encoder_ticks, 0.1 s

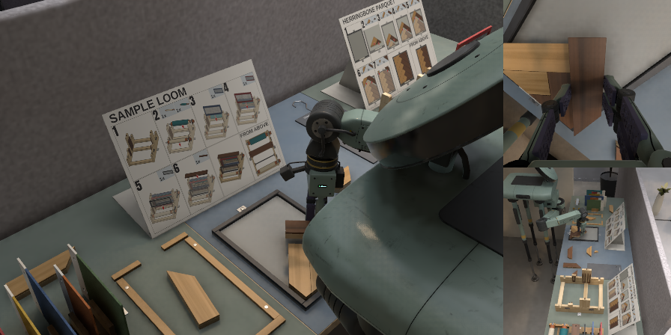R joints 108 103 -72 135 -61 95 -14, 457 -170 885, -9 9 -99, 70 -70 -13, 43. Torso joints 585. Base. Camera -44 494 1677, 58 -54 -62, -68 -73 0
3273,3217,1232,3582,1355,3134,1883,43,585,0,0,2048

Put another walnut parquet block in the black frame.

3272,3214,1225,3582,1348,3131,1883,34,585,0,0,2048
